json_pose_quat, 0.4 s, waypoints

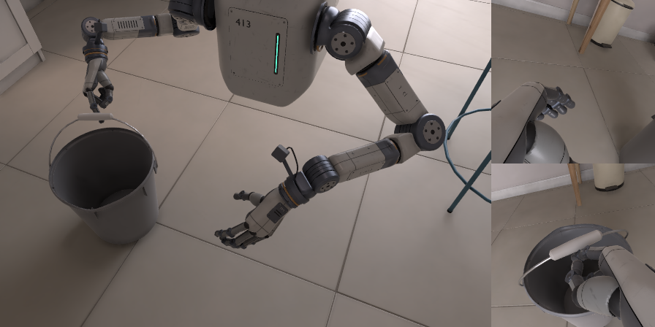R 201 -371 347, 12 73 -67, 97 -23 -9, 0, tips 33 78 95, 29 110 121, 5 40 64, -10 38 58, -22 37 54. L 394 56 334, -5 -81 -58, -99 -3 13, 83, tips 15 3 124, 21 -96 125, 4 -96 125, -12 -97 122, -28 -97 106. Camera 796 273 1079, -58 -25 -78, -39 92 -1
{"right": {"position": [0.201, -0.371, 0.347], "rotation": [0.281, -0.728, -0.552, -0.294], "gripper": 0.000, "thumb": [0.033, 0.078, 0.095], "index": [0.029, 0.110, 0.121], "middle": [0.005, 0.040, 0.064], "ring": [-0.010, 0.038, 0.058], "little": [-0.022, 0.037, 0.054]}, "left": {"position": [0.394, 0.056, 0.334], "rotation": [0.355, 0.659, -0.598, 0.285], "gripper": 0.083, "thumb": [0.015, 0.003, 0.124], "index": [0.021, -0.096, 0.125], "middle": [0.004, -0.096, 0.125], "ring": [-0.012, -0.097, 0.122], "little": [-0.028, -0.097, 0.106]}}

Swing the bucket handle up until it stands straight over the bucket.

{"right": {"position": [0.240, -0.368, 0.368], "rotation": [0.245, -0.703, -0.635, -0.205], "index": [0.029, 0.110, 0.120], "ring": [-0.010, 0.037, 0.059], "little": [-0.021, 0.037, 0.054]}, "left": {"thumb": [0.015, 0.002, 0.124]}}
